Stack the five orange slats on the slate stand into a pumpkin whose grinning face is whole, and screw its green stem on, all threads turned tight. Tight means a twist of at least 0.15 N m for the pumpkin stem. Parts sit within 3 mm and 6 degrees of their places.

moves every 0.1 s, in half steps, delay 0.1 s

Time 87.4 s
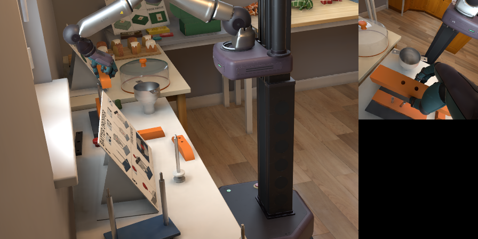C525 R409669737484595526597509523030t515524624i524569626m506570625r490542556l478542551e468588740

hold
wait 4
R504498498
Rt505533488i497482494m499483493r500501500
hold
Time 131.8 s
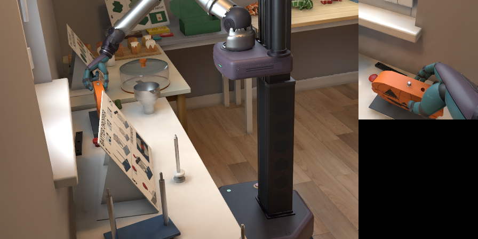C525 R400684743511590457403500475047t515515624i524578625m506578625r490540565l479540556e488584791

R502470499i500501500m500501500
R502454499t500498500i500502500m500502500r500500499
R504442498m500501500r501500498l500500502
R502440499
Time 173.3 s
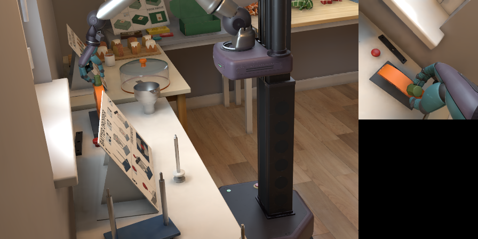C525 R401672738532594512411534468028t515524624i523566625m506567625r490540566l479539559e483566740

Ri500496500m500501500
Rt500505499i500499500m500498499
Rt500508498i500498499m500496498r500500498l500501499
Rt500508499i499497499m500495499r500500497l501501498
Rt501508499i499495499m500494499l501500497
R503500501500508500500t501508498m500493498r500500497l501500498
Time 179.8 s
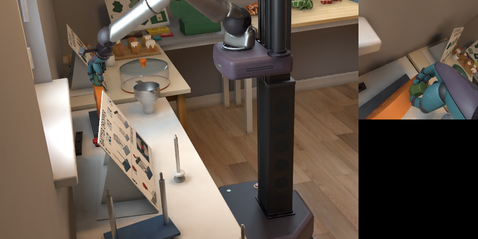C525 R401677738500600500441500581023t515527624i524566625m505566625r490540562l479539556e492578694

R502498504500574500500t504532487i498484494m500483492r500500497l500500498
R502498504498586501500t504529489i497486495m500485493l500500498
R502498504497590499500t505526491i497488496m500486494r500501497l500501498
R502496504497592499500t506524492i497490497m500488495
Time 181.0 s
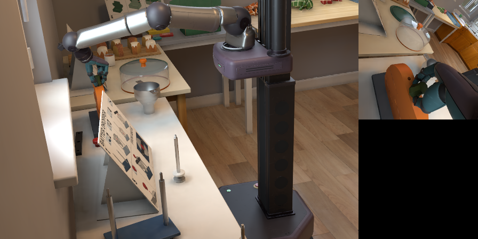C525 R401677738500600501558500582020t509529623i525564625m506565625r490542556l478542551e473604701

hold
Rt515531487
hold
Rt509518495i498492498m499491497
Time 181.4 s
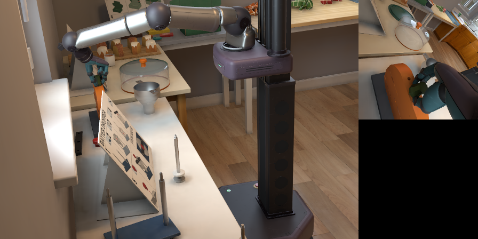C525 R401677738500600500558500581021t509529623i524564625m506565625r490543556l478542551e473604702

Rt500502500i500499500m500499500
Rt499498500i500502500m500502500
Rt500497500i500504500m500504500
R501496502t502491500i500509500m500509500r500499502l500499501
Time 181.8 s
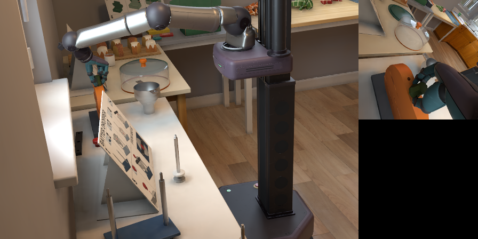C525 R401677738500600500559500581024t508527624i525566625m506566626r490543556l478542551e473604702

Rt505489500i499512500m500512500r500498503l500499503
Rt506491500i499507500m500507500r500498506l500499503
Rt504497500r500499505l501499506
Rt502500500l500500504
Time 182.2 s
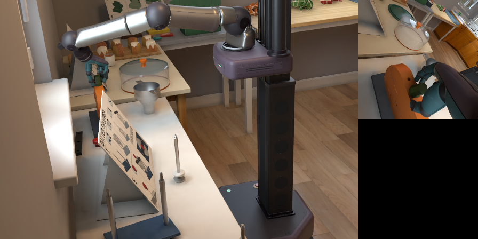C525 R401676738499600500559500581045t512517624i524577625m506577625r490541559l478540553e473604702

Rt501501500r500500502l500500503
Rr500500502l500500502
Rr500500502
Rr500500502
hold
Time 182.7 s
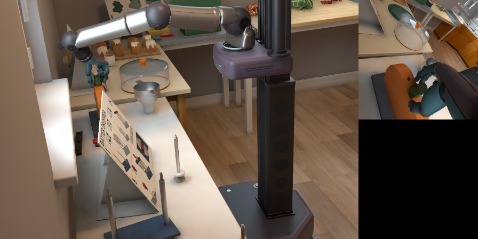C525 R401677738499600500559500581045t514517624i524576625m506577625r490541565l478540559e473604702

Rr500500501l501499501
hold
Ri500501500
R501494502
R501484502t501498500i500502500m500502500
R502470504
R505456502t500497500i500502500m500503500
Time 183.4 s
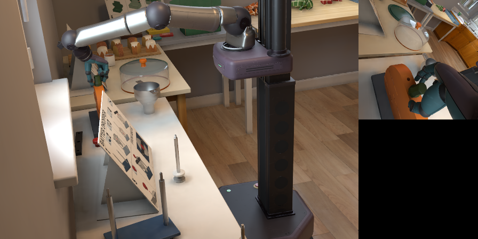C525 R401674738500600500559500581047t515516624i524578625m506578625r490541566l479539560e473603702

R508442503
R518432505i500502501
R531426510m500501500
R548426513i500501500
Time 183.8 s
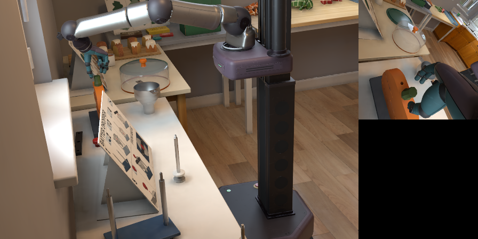C525 R404663739499600500559501581051t515514624i524580626m506580625r490541566l479539560e476596701

R564428514
R577436519e559434466
R584444520e564436466
R583454521e562442471
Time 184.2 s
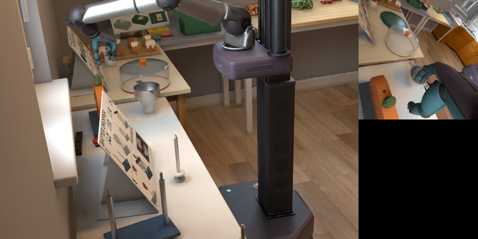C525 R416652741499600500559501581052t515514624i524580625m506580625r490541566l479539560e487583695

R573460519e554450479
R559470517
R541478512
R526488508
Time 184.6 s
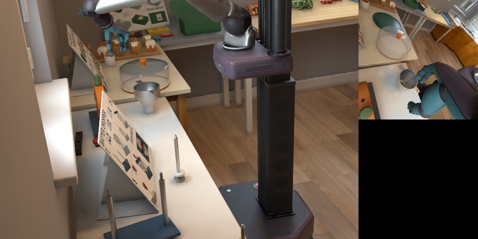C525 R427646744499600500559501581052t515514624i524580625m506580625r490541566l479539560e495575693

R513494505
hold
R504498503
hold
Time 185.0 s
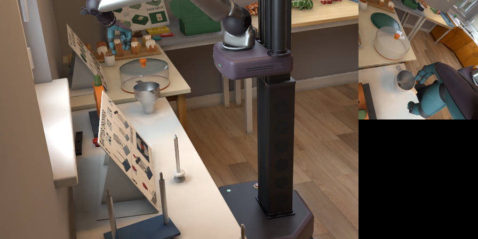C525 R428645744499600500559501581052t515514624i524580625m506580625r490541566l479539560e496574692

hold
hold
hold
hold
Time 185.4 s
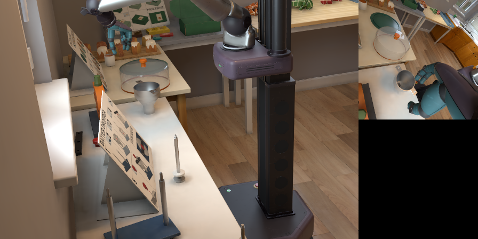C525 R428645744499600500559500581052t515514624i524580625m506580625r490541566l479539560e496574692

hold
hold
hold
hold
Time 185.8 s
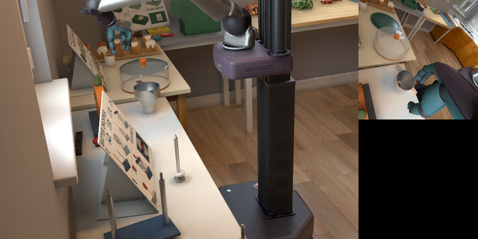C525 R428645744499600500559500581052t515514624i524580625m506580625r490541566l479539560e496574692

done
